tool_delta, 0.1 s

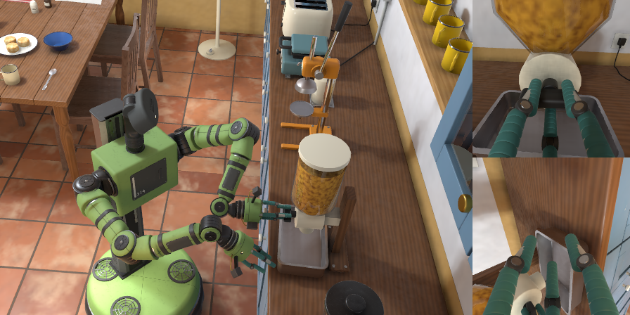R 175 1350 950, 79 60 -9, -58 69 -43, 41. L 249 1323 1137, 100 0 -5, -4 -50 -86, 29. Camera 1501, 4 69 73, 100 -6 0

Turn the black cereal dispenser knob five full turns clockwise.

R500500499 L501502500500500515471
